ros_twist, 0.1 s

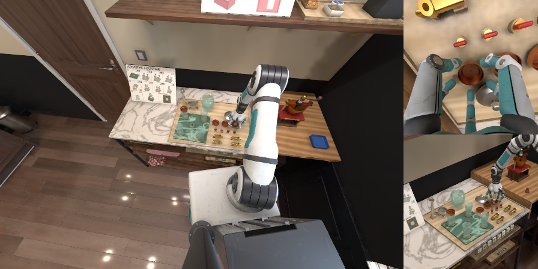R 590 -167 906, 0 0 -100, 99 10 0, 68, tips 0 -42 147, 40 -13 147, 25 34 147, -25 34 147, -40 -13 147. Base. Camera 9 177 1792, 50 -6 -86, -13 -99 0

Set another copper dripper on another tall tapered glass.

twist: {linear: {x: 0.002, y: 0.001, z: -0.049}, angular: {x: 0.00, y: 0.00, z: 0.00}}
gripper: {position: 0.060}
thumb: {thumb_x: 0.000, thumb_y: 0.021, thumb_z: -0.005}
index: {index_x: -0.031, index_y: 0.010, index_z: -0.010}
middle: {middle_x: -0.021, middle_y: -0.031, middle_z: -0.010}
ring: {ring_x: 0.020, ring_y: -0.026, ring_z: -0.010}
little: {little_x: 0.036, little_y: 0.011, little_z: -0.010}
cmd_vel: {linear: {x: 0.000, y: 0.000}, angular: {z: 0.00}}
